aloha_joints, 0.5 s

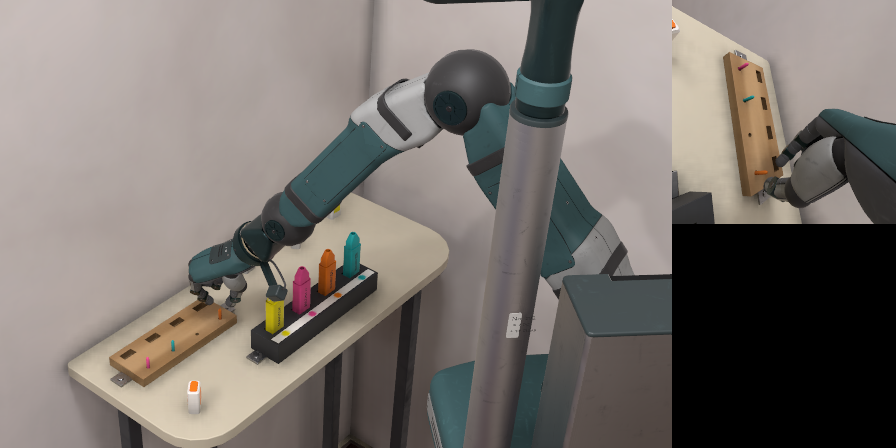R joints -54 34 110 -5 -32, 411 472 55, 34 -7 -94, 19 98 0, 8, tips 15 30 124, 15 63 125, 7 43 74. Torso joints 574. Base. Camera -905 455 1083, 82 -10 -56, -10 -99 3
[-0.941, 0.591, 1.915, -0.090, -0.557, 0.08, 0.015, 0.030, 0.124, 0.015, 0.063, 0.125, 0.007, 0.043, 0.074, 0.574, 0.000, 0.000, 0.000]

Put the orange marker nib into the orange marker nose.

[-0.941, 0.636, 1.913, -0.135, -0.556, 0.08, 0.015, 0.030, 0.124, 0.015, 0.064, 0.126, 0.007, 0.043, 0.074, 0.574, 0.000, 0.000, 0.000]
